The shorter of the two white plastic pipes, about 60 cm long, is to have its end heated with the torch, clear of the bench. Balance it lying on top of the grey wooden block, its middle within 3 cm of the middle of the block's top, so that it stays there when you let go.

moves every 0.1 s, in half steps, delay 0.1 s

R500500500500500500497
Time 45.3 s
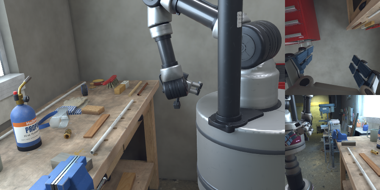C518 R538587551523518595412463529120e515494498

R494500501500506500500
R485502503500514502493
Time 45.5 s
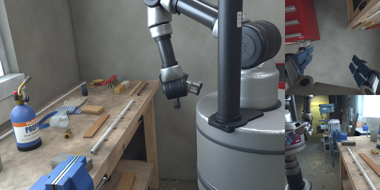C518 R538587551524518595412463529118e515494498

R474502505499522506500
R466504507495530511495
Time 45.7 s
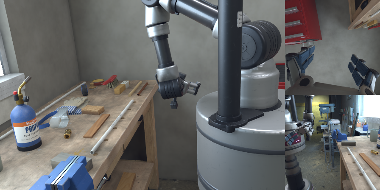C518 R536587551529519594414462534113e513494496

R464504506494534519500
R466504505493534523495
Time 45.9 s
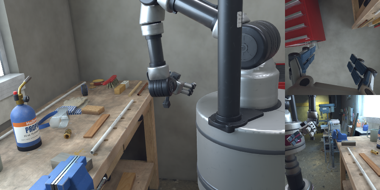C518 R533588552539522590420459544109e511492493

R469504503491530525500
R471504504490528527495
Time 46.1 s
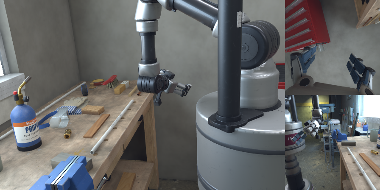C518 R530588552545526585428455552107e510490490

R472504504490528528500
R474506505489526530496
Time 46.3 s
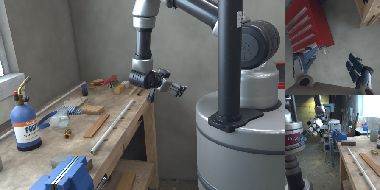C518 R526589553552535578441449563102e511488488

R474504505489524530500
R476504505489524530496
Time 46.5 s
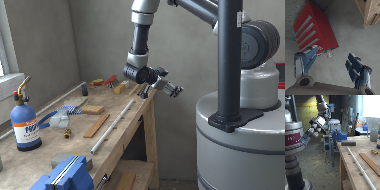C518 R524589553555544571452446570099e512486488

R474504505487524532500
R475506503487522532495
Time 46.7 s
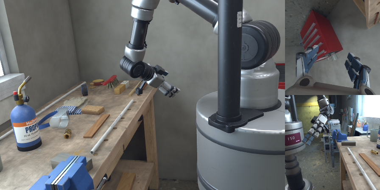C518 R521590553556552564465444575095e514484488

R475504503489520532500
R475506503489520532495
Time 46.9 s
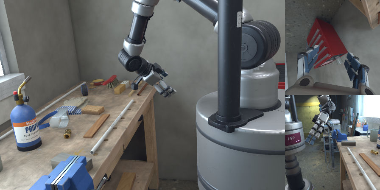C518 R518590554554562557477445580091e516482488

R474504505488520534500
R474506505488520534496
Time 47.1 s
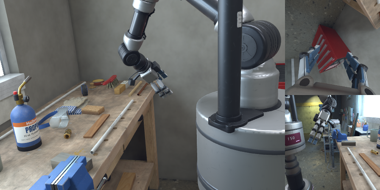C518 R516591554550570551490446584087e518480489

R472506504488518534500
R472506504488518534496
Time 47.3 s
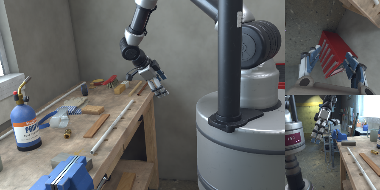C518 R513592554545577545502449586084e521478489

R470504506488518536500
R472506504490518537495
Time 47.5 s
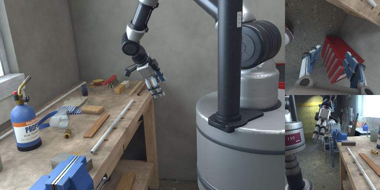C518 R510592555538584539514453587081e523477490

R471506504490518537500
R471506504490518535496
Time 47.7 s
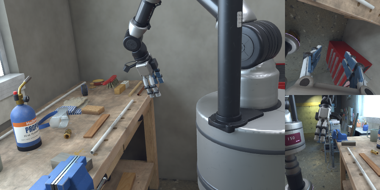C518 R507593555529590534525459588076e526476491

R468506505492518535500
R468506505494518538496
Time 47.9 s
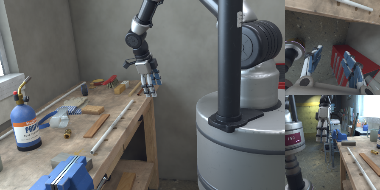C518 R504593556519594529536466587074e528475492

R468506505494518538500
R466506505496518536495
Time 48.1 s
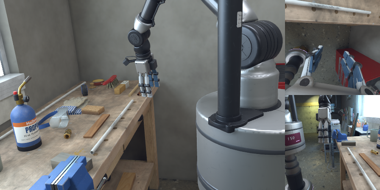C518 R501594556509596526545472585070e530474493

R464508506496520536500
R464510506499520534496
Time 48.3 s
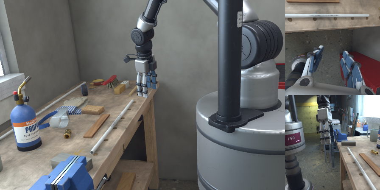C518 R497595557498597525554480582066e532474494

R463510508501522535500
R460510506501524533496
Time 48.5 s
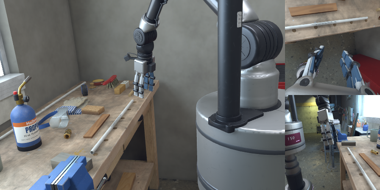C518 R493596558488596525562487577063e533474495

R456510507503526531500
R453514508508526530496
